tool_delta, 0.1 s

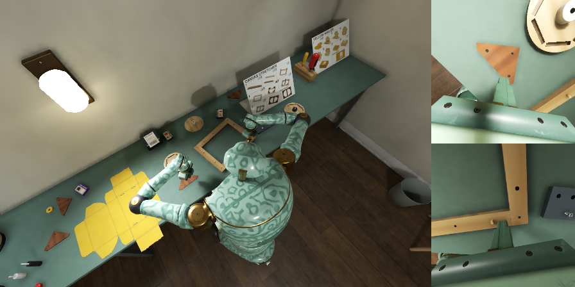R 129 1166 719, 0 100 0, 64 0 77, 0. L -272 1144 446, 0 100 -1, 26 1 97, 0. Base. Camera 1999, -8 86 51, 100 9 0

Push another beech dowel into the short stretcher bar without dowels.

R495553499500500500501 L500500500 B500500500
